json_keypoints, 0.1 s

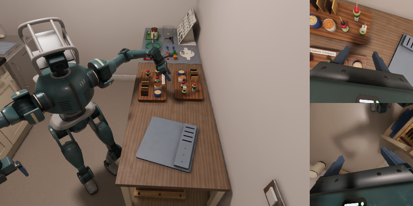R 333 -417 233, 0 0 -100, 0 100 0, 110. L 257 612 202, 36 35 -86, 69 -73 -1, 70. Base. Camera 976 -233 1011, -51 50 -70, 70 72 0
{"right": {"points": [333.3, -416.8, 352.9, 333.2, -481.8, 232.9, 333.2, -351.8, 232.9]}, "left": {"points": [213.8, 569.5, 305.8, 288.1, 579.2, 201.9, 226.7, 644.4, 202.7]}, "base": [0.0, 0.0, 0.000]}

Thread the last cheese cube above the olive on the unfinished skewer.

{"done": true}
